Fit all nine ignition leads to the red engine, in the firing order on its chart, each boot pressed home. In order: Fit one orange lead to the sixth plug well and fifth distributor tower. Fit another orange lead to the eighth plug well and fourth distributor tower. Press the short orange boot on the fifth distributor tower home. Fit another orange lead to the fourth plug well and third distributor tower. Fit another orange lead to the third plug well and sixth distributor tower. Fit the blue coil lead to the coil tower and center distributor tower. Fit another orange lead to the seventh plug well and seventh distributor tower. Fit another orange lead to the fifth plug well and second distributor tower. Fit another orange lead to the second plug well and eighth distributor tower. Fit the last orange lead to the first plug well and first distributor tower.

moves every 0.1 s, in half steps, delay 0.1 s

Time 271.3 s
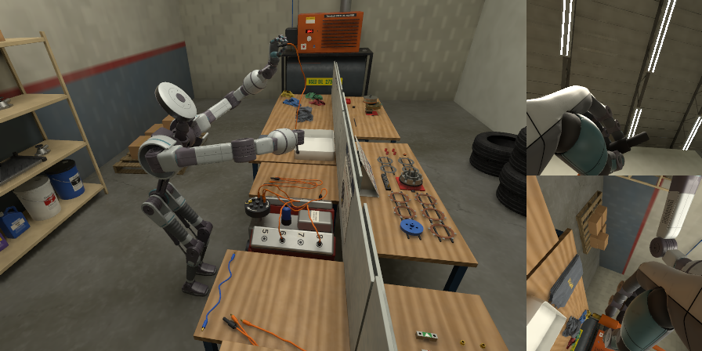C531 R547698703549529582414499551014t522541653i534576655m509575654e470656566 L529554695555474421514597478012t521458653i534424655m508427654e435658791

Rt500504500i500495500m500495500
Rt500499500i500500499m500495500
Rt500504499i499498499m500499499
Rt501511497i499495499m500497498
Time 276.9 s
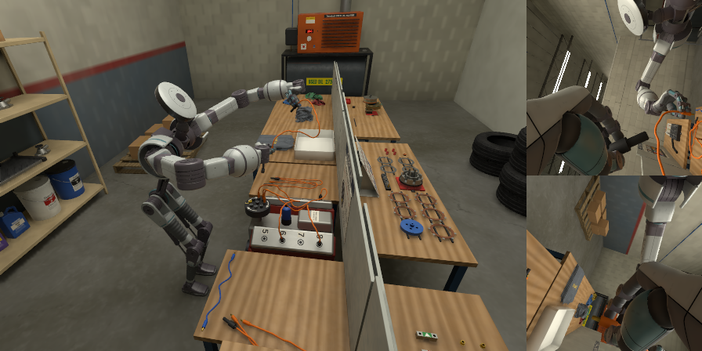C531 R502688627566530569428496570007t521543653i533571655m509570654e416644488 L550648697524546415572550548012t521458653i534424655m508427654e453652776

R441500404500506502500e394508440 L510594442511486482500e487522520
R441500404500506502500e390510444 L506586432504474486500e469528533
R443502406500508502500e388516450 L503582424498468490500e465528539
R445514408500508502500 L503580420496466490500
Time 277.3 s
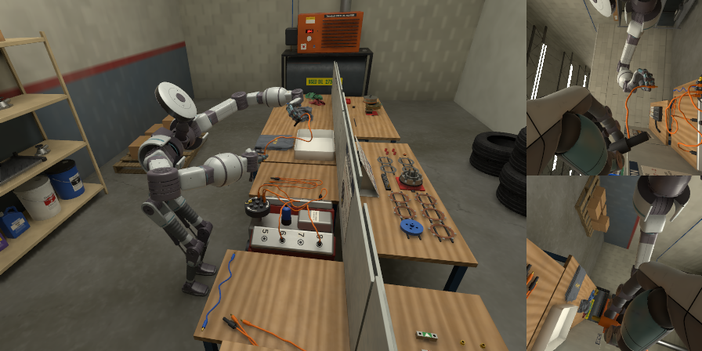C531 R489688607569530565433495574007t521543653i533571655m509570654e392647476 L552667683541547422568541561012t521458653i534424655m508427654e449657781

R447530410500508502500e389552456 L503580422496468490500
R453552416500508504500e401564465 L504570432498472492500
R459572425500508504500e413568473 L504556444498474494500
R460582433500508502500e419568479 L503542460502476498500
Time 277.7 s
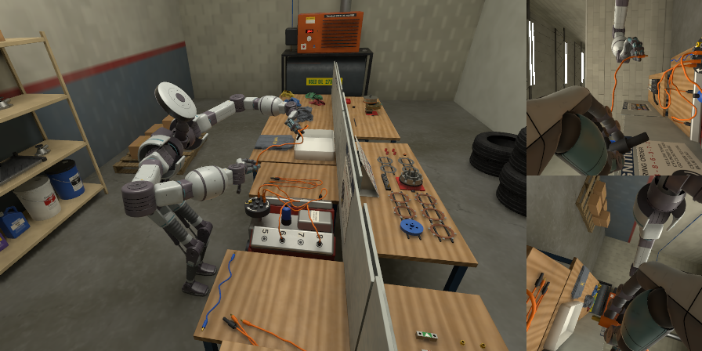C531 R479698589573531561437493578007t521543653i533571655m509570655e371660468 L554682669559544432557537573012t520458653i534424655m508427654e446663784

R462586437500508502500 L503534474504476504500
R462586439500508502500 L503534474506472508500
R464588441498508502500 L505544468508466510500
R472594449498508502500 L507548464508464508500
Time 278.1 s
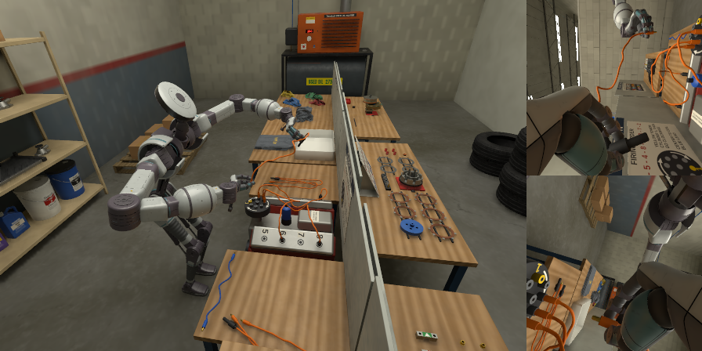C531 R471716576576532557442493581007t521543653i533571655m509570655e355671466 L555690664569549447540535585012t520458653i534424655m508427654e445661785

R483600461500506502500 L509554462504464506500
R504598486 L509558460500462504500
R522588509 L511562462496462502500
R535560525 L511562462492464498500
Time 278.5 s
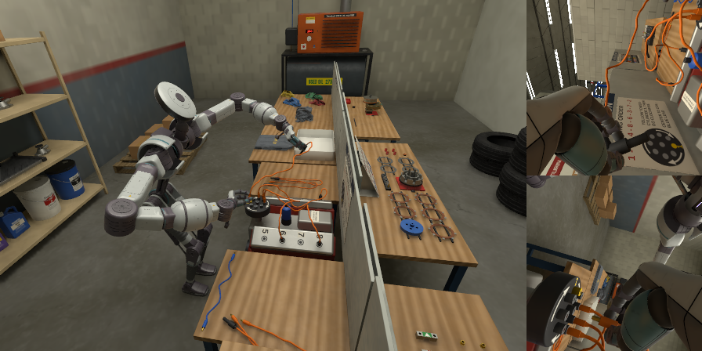C531 R471736572577532555444492583007t521543653i533571655m509570655e357675466 L558702656579552467515535592012t520458653i534424655m508427654e448660782

R541534529 L509564464488466494500e529564483
R541512529 L507558466484470491500e527582485
R537506527 L505550468480476491500e523590485
R537502525 L505554472480480491500e521594481
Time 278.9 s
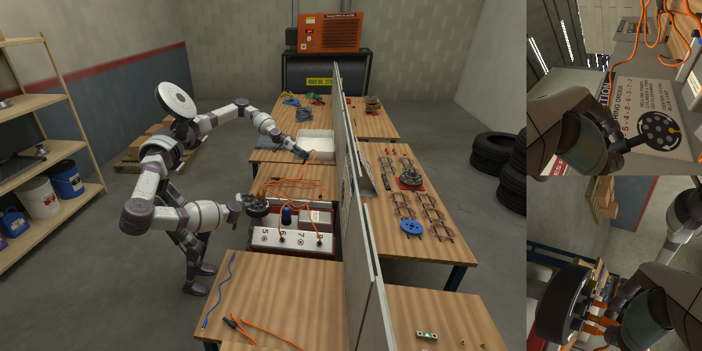C531 R479741578577533555444492583007t521543653i533571655m509570655e371676467 L560715649586547480497544590012t520458653i534424655m508427654e454674778

R537498525 L507556476480482489500e517594479
R535504523 L507572480482484491500e513596476
R522504515 L504586486486490494500e509588476
L502600492e503578480
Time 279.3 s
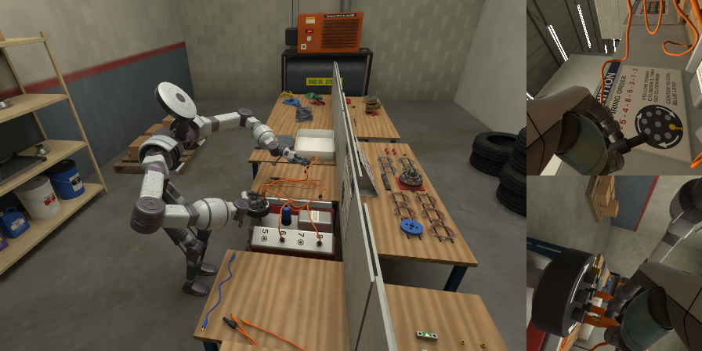C531 R486742583577533555444492583007t521543653i533571655m509570655e380676469 L562729646590540484490555583012t520458653i534424655m508427654e457692774

L498608496498498496500e501572482
R498496500 L498604498e499564482
L498592492e503554478
L498578486e505544476
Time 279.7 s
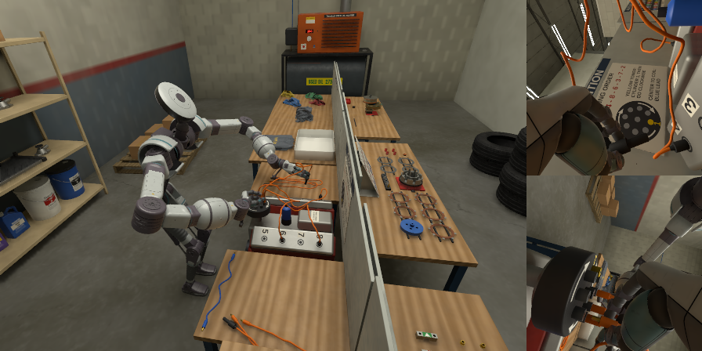C531 R486741583577533555445492583007t521543653i533571655m509570655e380676469 L561750645591538485491555583012t520458653i534424655m508427654e457706770

L495566478e509536474
L495552476
L497528484500500502500
L498510494
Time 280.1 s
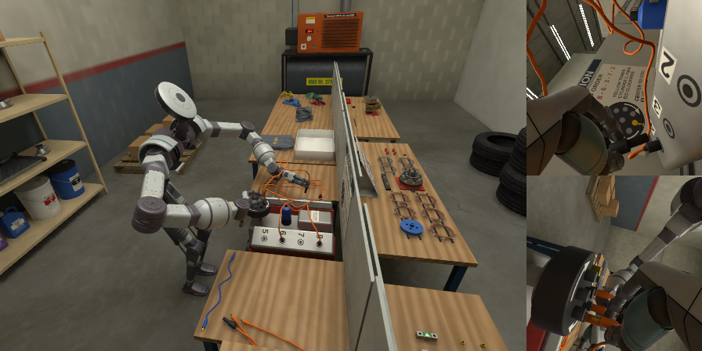C531 R486742583577533555445492583007t521543653i533571655m509570655e380676469 L560761640591538485491555583012t520458653i534424655m508427654e459712765

hold
hold
hold
hold
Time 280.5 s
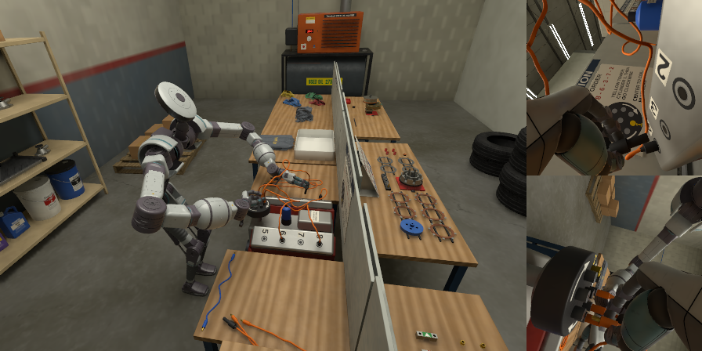C531 R486742583577533555445492583007t521543653i533571655m509570655e380676469 L560761640591539485490555583012t520458653i534424655m508427654e459712765

hold
hold
hold
hold
R498502498502500498500 L496514492496500500500
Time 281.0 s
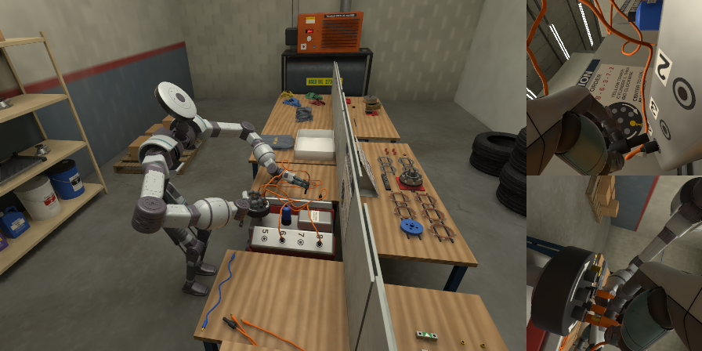C531 R486742583577533555445492583007t521543653i533571655m509570655e380676469 L560761640591539485490555583012t520458653i534424655m508427654e459712765

R498506496504500496500 L493528484494498502500
R498508496506500496500 L493532484
R498506496506500494500 L496520488
R498506498504500494500 L498514494
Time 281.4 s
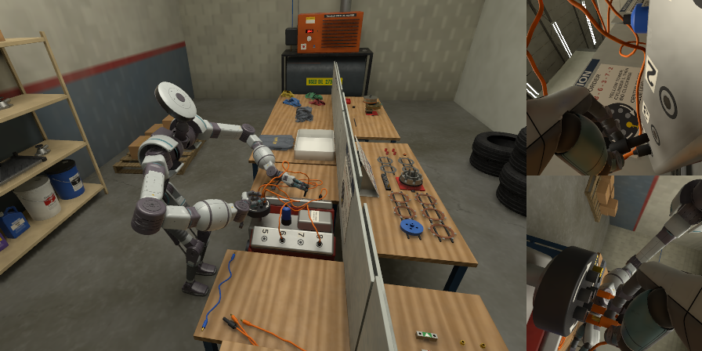C531 R486742582578529556444491583007t521543653i533571655m509570655e379678469 L559766638591539485489557581012t520458653i534424655m508427654e459717762

R496506498504500494500 L498508496
R496506498506500496500 L502504496
R496506498506502496500 L506502494e508496494
R498508498506502494500 L508502494
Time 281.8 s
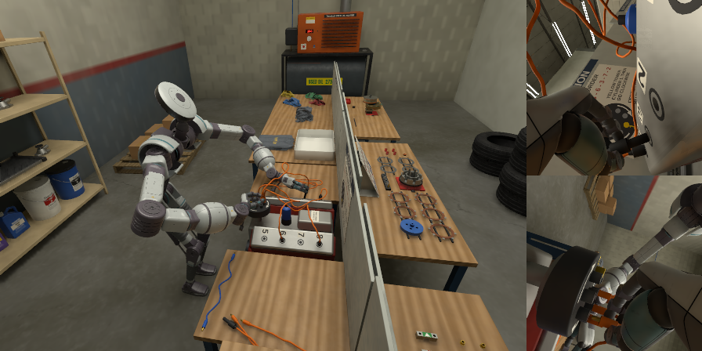C531 R485743582579525557444490582007t521543653i533571655m509570655e377681469 L559768637591539485489557581012t520458653i534424655m508427654e460717761

R498508498 L508500496
R498506498502500496500 L502502496
R500506500 L498506498
R500510502 L498510498
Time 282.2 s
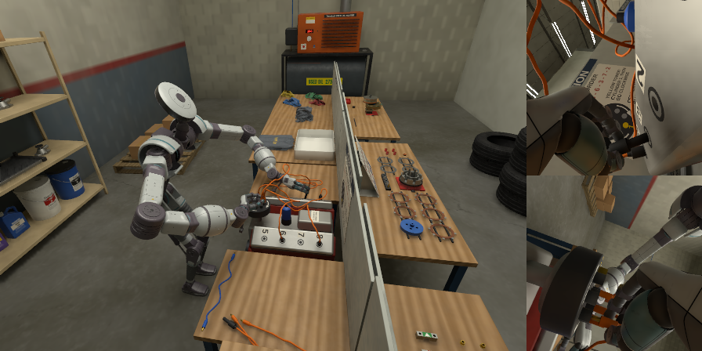C531 R485745581580521556444490583007t521543653i533571655m509570655e377683469 L560768635591539484489557581012t520458653i534424655m508427654e460717760

R502510502 L500508498
L500506498
R500506500
R500504500
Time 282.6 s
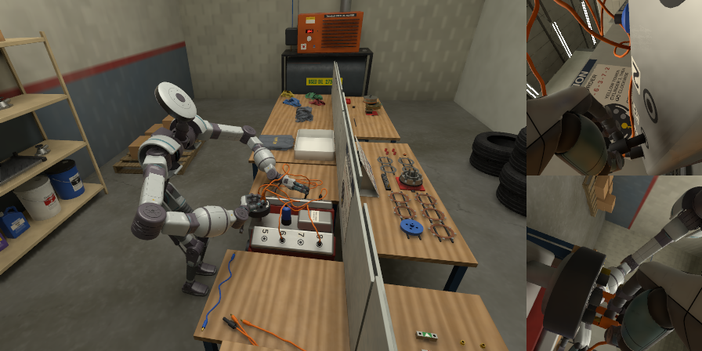C531 R485746582580521556444490582007t520543653i533571655m509570655e378684469 L560769635591539484489557581012t520458653i534424655m508427654e460718760

hold
hold
hold
hold
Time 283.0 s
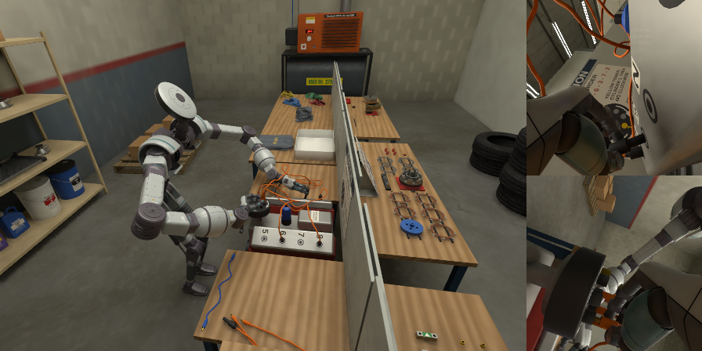C531 R485746582580521556444490582007t520543653i533570655m509570655e378684469 L560769635591539484489557581012t520458653i534424655m508427654e460718760

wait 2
R502506498506500502500 L498504500500502502500t504471489
R500508496510500502500t504527490i498485494m499487493 L496504500500502504500t504474490i498514495m500513494
R500510496510500502500t504525491i498486495m499487494 L494502500500502504500t504476492i498513496m500512495
R500510496510500502500t504524492i498487495m499488494 L492502500500502504500t504477492m500511495
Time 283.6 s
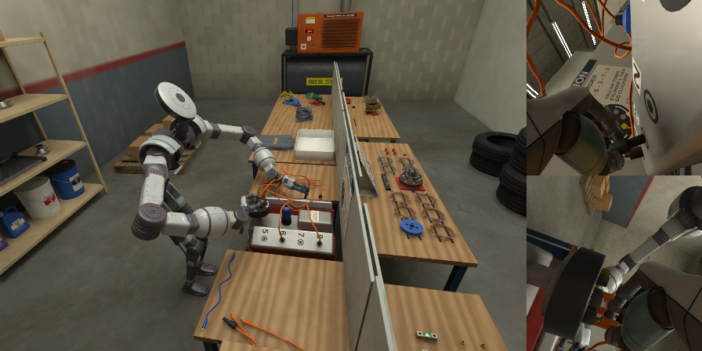C531 R485746582580519557445485582007t520543653i534570655m509571655e378685469 L559769635590540484489558581012t520458653i534424655m509427654e460718761

Rt504523492 L492504500500502504500t503478493i498512496m499511496
Rt504522493i497488496m499488495 L492504498500504506500t503478493
R500504498 L490502498t503479493m499510496
Rt503521493m498489495 L490502500502504506500i498511496
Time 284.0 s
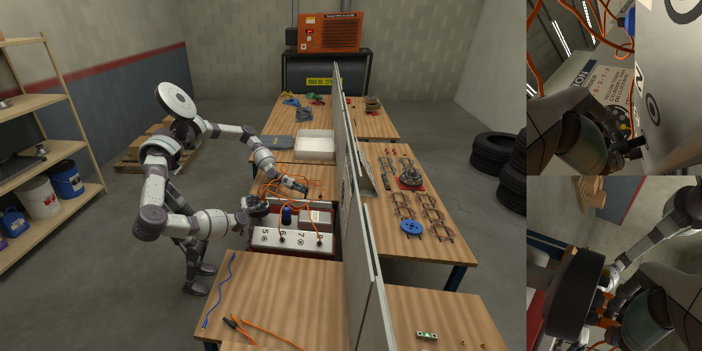C531 R485747581579518558445482581008t520543653i534570655m510571655e378686469 L558769635589542482489558581013t520459653i534425655m508428654e460717762

Rt503522493 L492504498
L496504498500502506500i498510497
L498506496500504506500
Rt504521493 L500506496500504506500m500509497
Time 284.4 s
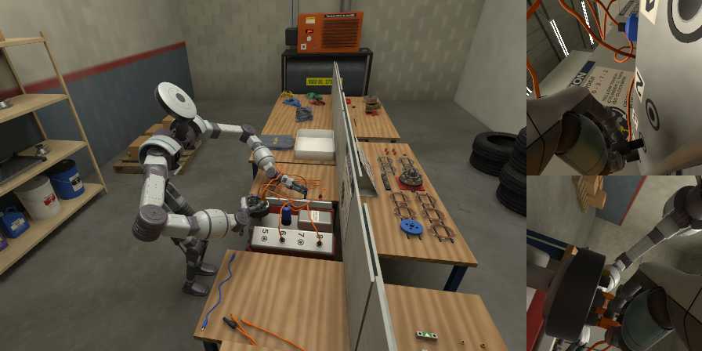C531 R485747581579518558445482581008t520543653i533570655m508571655e378686469 L557769635587545481489557581012t521459653i534425655m508428654e459716762

L500510496500502506500
L498512494500502506500
hold
hold
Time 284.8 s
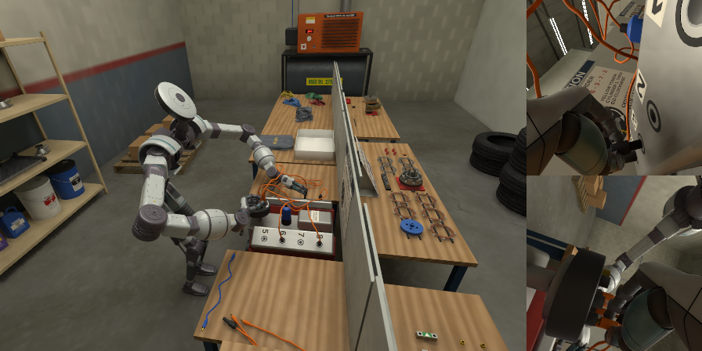C531 R485747581579518558445482581008t520543653i533570655m508571655e378686469 L557770635586547479488557581012t520459653i534426655m508428654e460716762

L500510496500502502500
hold
hold
hold
